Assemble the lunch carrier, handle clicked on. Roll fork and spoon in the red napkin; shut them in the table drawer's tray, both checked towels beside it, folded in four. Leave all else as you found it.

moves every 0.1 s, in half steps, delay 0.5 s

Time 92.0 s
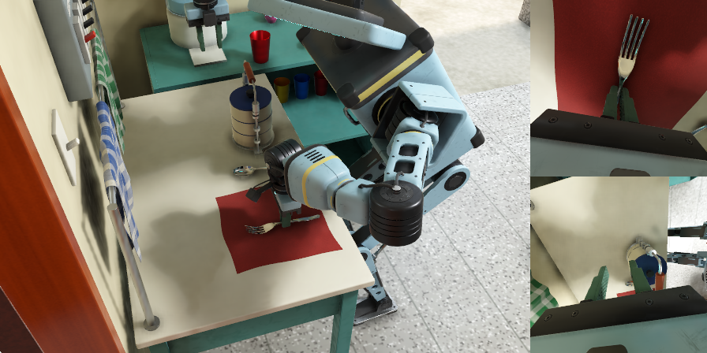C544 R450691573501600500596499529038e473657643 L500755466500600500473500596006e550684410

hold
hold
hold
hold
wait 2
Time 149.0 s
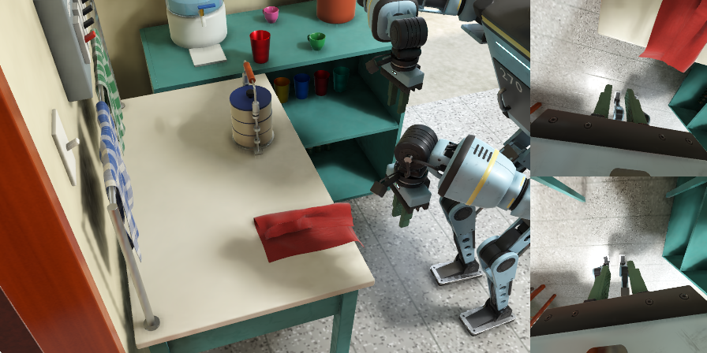C544 R575714531501600500454500589031e567666607 L565732447499600500471500596026e634686414

L500504515493536510500
L498502514491536510500
L498504514491536510500
L498504514491536510500
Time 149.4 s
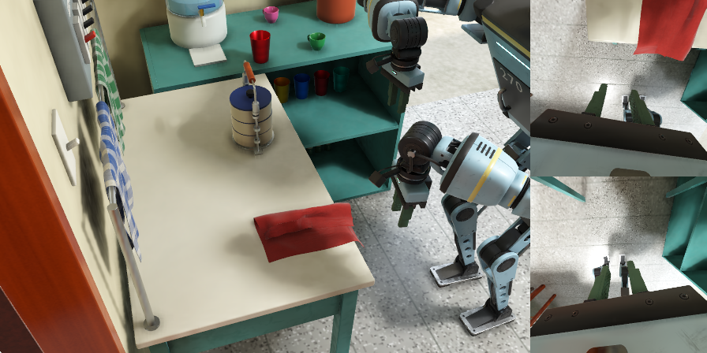C544 R575714531501600500454500589031e567666607 L565732449493600498492502600040e635687413

L498504514489536509500e503494497
L498504514489536509500
L498504514489534509500
L498506514487534509500
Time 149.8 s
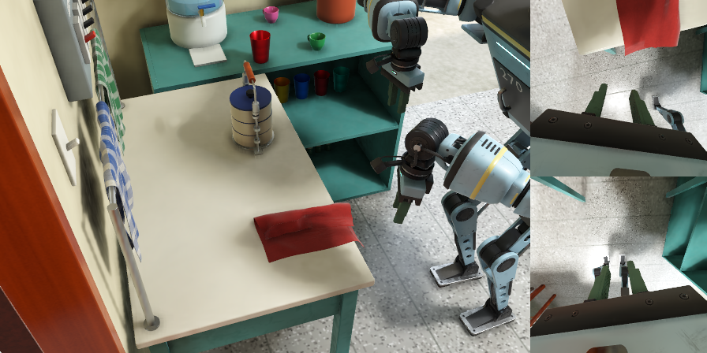C544 R575714531501600500454500589031e567666607 L564732452484599495519508598040e636687412

L498508514485536508500
L498508514486536506500
L498506514486534506500
L498506514485534508500
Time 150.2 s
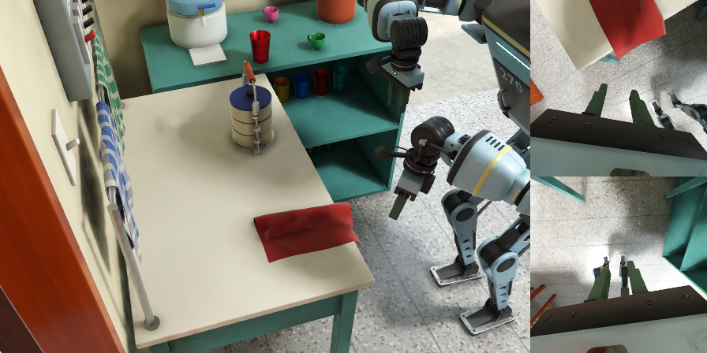C544 R575714531501600500454500589031e567666607 L564733455475597493544518588040e637687411

L498506514483534507500
L496508511483532507500
L496508513483532507500e498494501
L498508514481532507500
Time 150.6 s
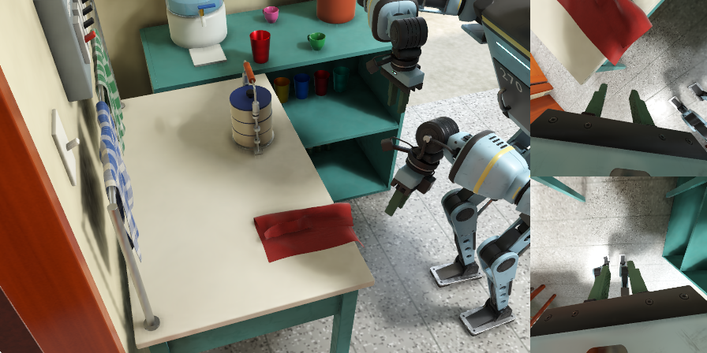C544 R575714531501600500454500589031e567666607 L564735459468594490564530571040e638687411

L498506514481532507500
L496508513479532506500
L496508511479532506500
L496508511479530506500
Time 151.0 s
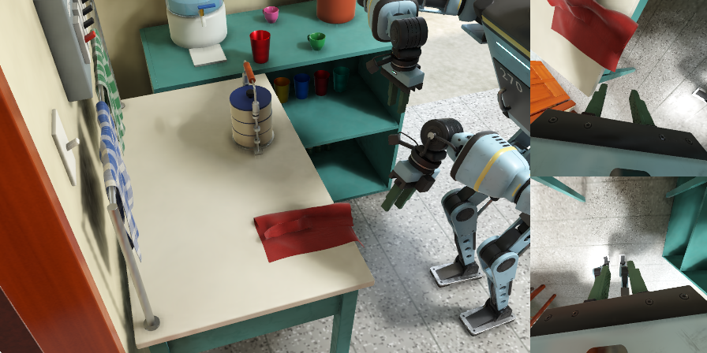C544 R575714531501600500454500589031e567666607 L563736462459590488577541548040e638688411

L496506511477530506500
L496508511475530505500
L495508511475530505500
L496508513475530505500
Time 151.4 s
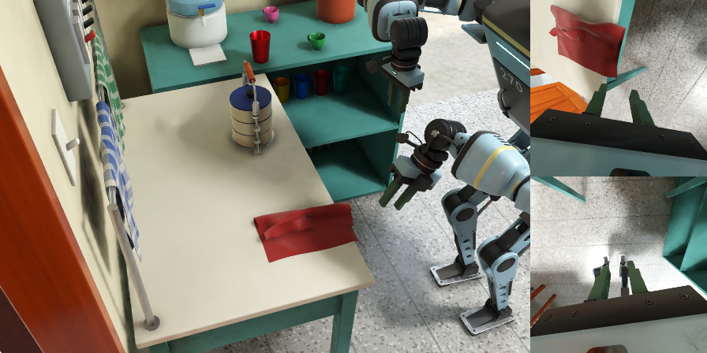C544 R575714531501600500454500589031e567666607 L562738465451586485583551521040e637687412

L496508513475528505500e490492505
L496510511475528505500
L495508511474528504500
L496508511474526504500
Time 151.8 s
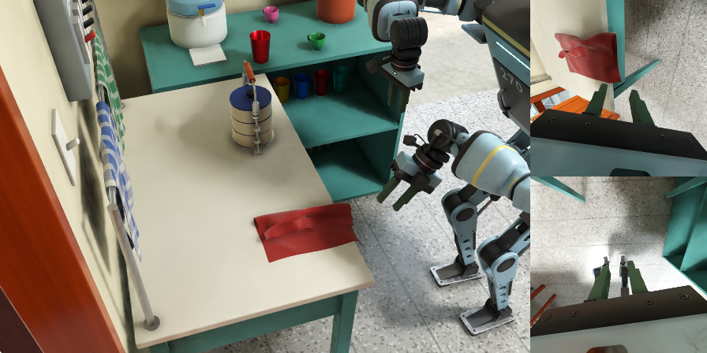C544 R575714531501600500454500589031e567666607 L562740467444581483583556492040e636687412

L496508511474526504500
L495510509472526504500
L495508509472524504500
L495508511472524504500
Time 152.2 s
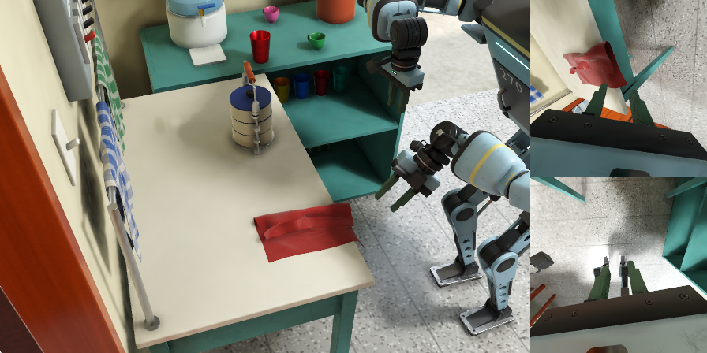C544 R575714531501600500454500589031e567666607 L561742470436575482575555464040e634686414

L495508511470524503500
L495508509470524503500
L495508509470522503500e483488516
L495510509468522503500
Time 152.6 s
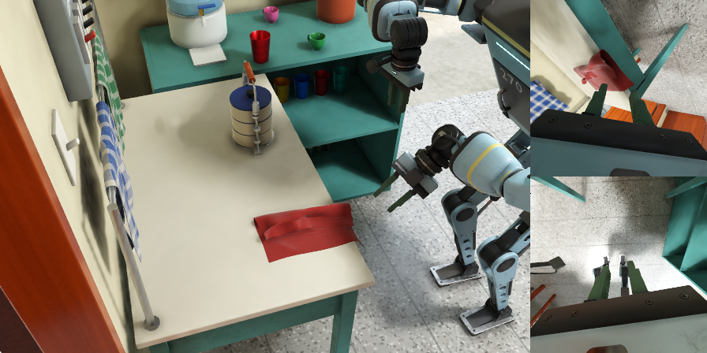C544 R575714531501600500454500589031e567666607 L560744472430568480564547439040e631686416

L495508509468522503500
L495508509468520501500
L493508508468518503500
L493508508468518503500
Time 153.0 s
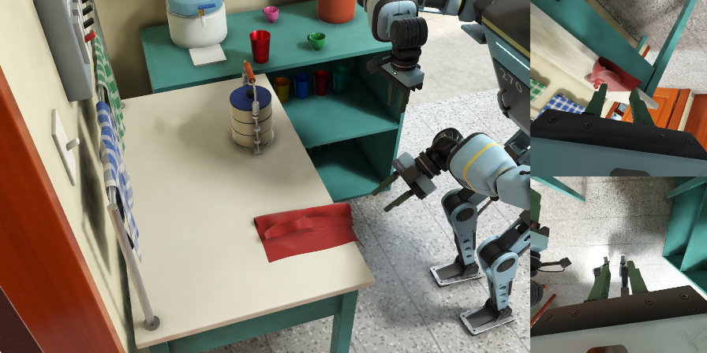C544 R575714531501600500454500589031e567666607 L559745474425562479551535422040e628685419

L493508508468518503500
L494506506466518502500
L496506507466518502500
L495508509466516502500e486504519
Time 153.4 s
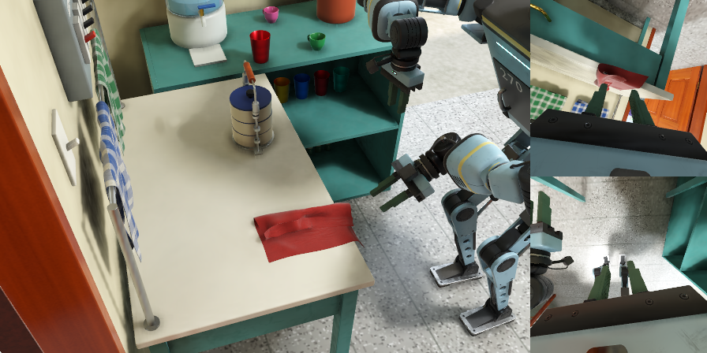C544 R575714531501600500454500589031e567666607 L558747476419554477535512407040e624683423

L494508506466516502500e491516516
L494508505466514502500e495522511
L494506506464514502500e497526510
L494508506464514502500e497526510
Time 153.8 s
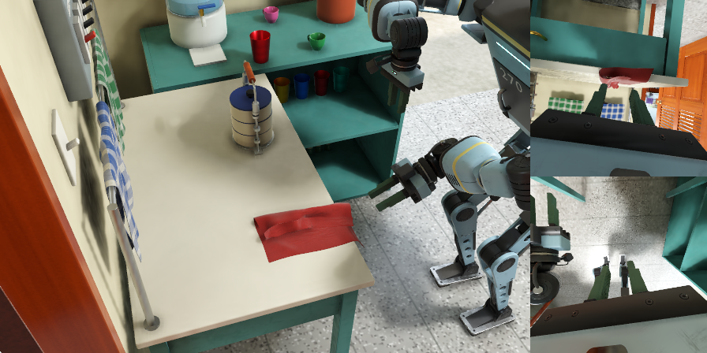C544 R575714531501600500454500589031e567666607 L557749478415547476523492403040e620682427

L493506504464512502500e497524510
L494508505464510502500e500528508
L493504504464510502500e500524508
L493506504464510502500e500524508
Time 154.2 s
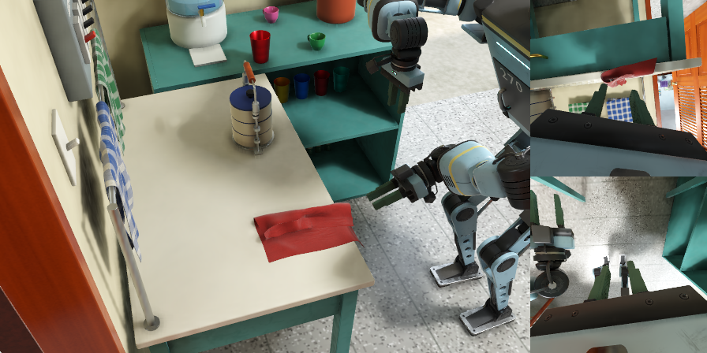C544 R575714531501600500454500589031e567666607 L556750479411539475512467406040e618685431

L493506504464510502500e505532506
L494506505462510501500e507532504
L493506502462508501500e502524507
L493506502464506502500e501524509
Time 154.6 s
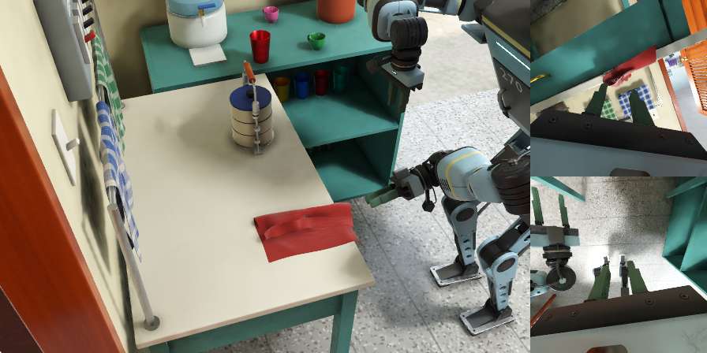C544 R575714531501600500454500589031e567666607 L554752481408529474503440420040e618690433

L493504502464506502500e501522509
L491502501461506503500e504522507
L491504501462504501500e501522509
L492504500462504501500e504522507
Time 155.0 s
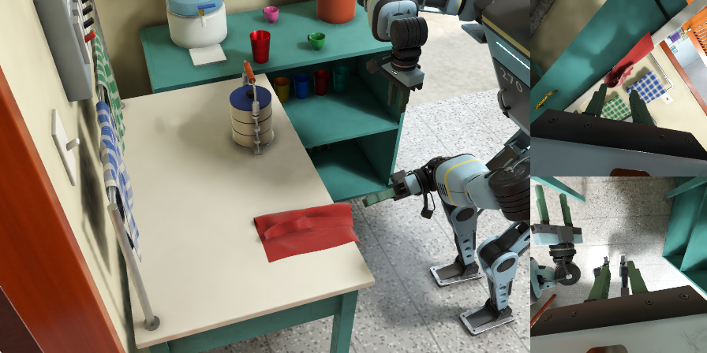C544 R575714531501600500454500589031e567666607 L552753482406520474499420440040e618696434

L494504500462502501500e499514510
L492502500464502502500
L493502502470502501500
L494498500479500502500e498506508
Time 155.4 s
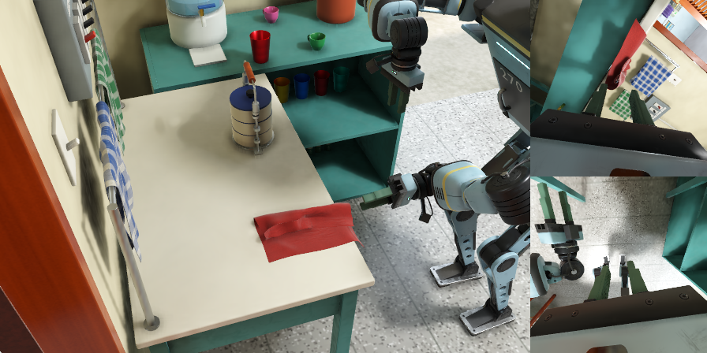C544 R575714531501600500454500589031e567666607 L550754482404511474499406466040e619701436

L498500499489500501500
hold
hold
hold
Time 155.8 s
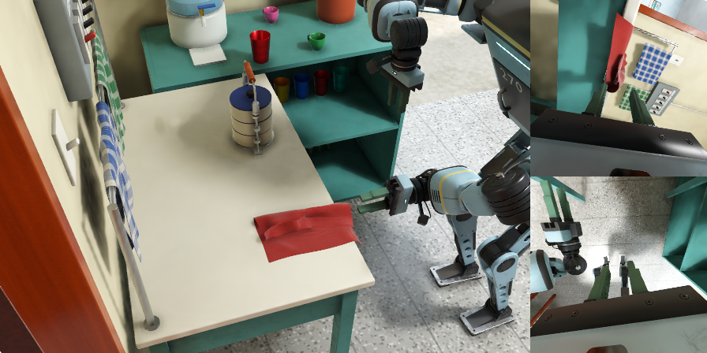C544 R575714531501600500454500589031e567666607 L549755482404503474499401490040e618704438

L498500499500500500528
L494502498
L492502500501498498500
L490502499
L490502499500500500500
L490502499
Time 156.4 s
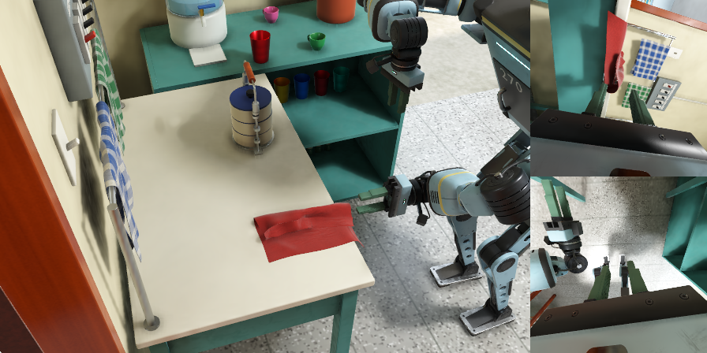C544 R575714531501600500454500589031e567666607 L548755482403500474500400500040e618705439

L490502499
L489502496
L489502496
L488500498
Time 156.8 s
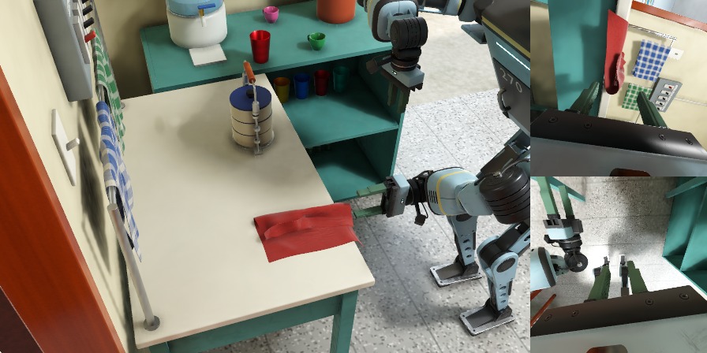C544 R575714531501600500454500589031e567666607 L547755482404501473499400500068e618705440

L490500499
L490500497
L489500496
L488500498
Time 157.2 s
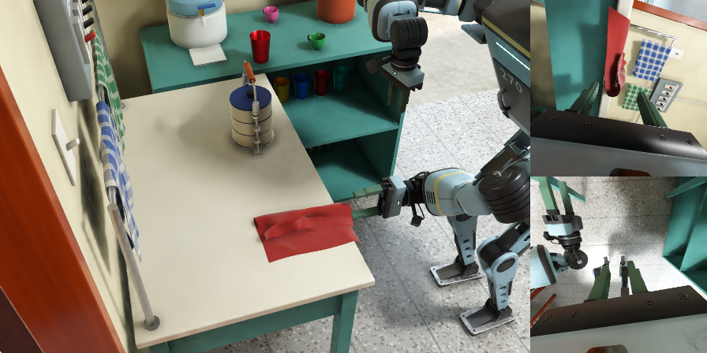C544 R575714531501600500454500589031e567666607 L545756481404500474500400500068e617705440

L488500498
L490500497
L490500497
L489498496
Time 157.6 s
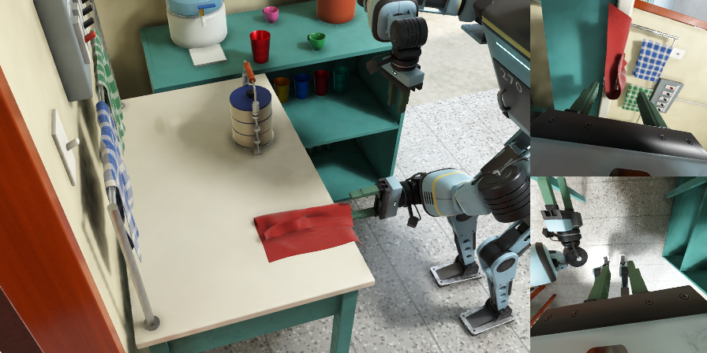C544 R575714531501600500454500589031e567666607 L542756481404500474500400500068e617705441

L489498496
L489500496
L490500497
L492500498
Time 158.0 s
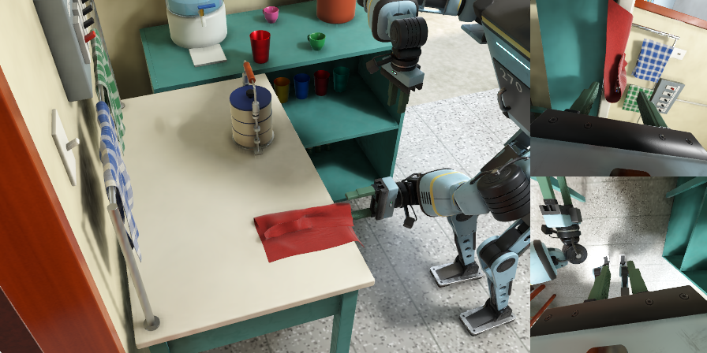C544 R575714531501600500454500589031e567666607 L540756480404500474500400500068e617705442

L494500498
hold
hold
hold
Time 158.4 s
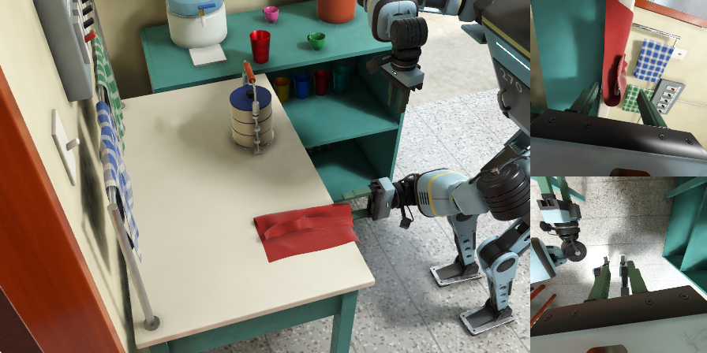C544 R575714531501600500454500589031e567666607 L537756480404500474500400500068e617705442

L500500500500500500495
hold
L500500500500500500495
L500500500500500500495
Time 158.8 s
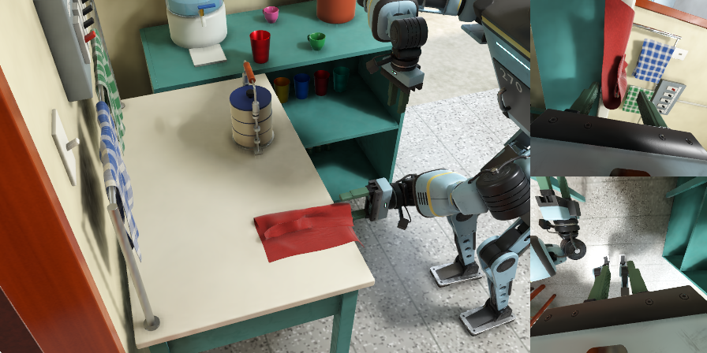C544 R575714531501600500454500589031e567666607 L536756479404500474500400500068e616705442

hold
L500500500500500500495
hold
L500500500500500500495
hold
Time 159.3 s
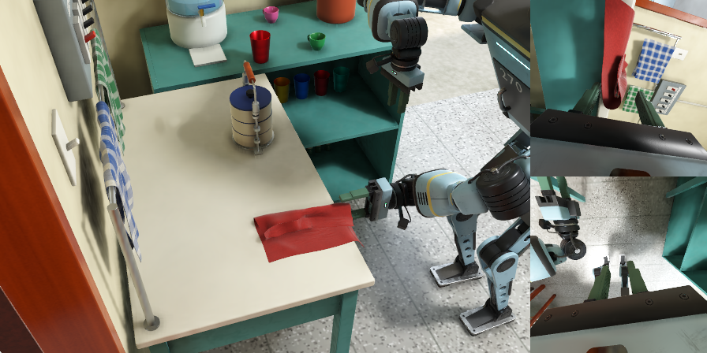C544 R575714531501600500454500589031e567666607 L536756479404500474500400500058e616705442

L500500500500500500495
hold
L500500500500500500495
hold
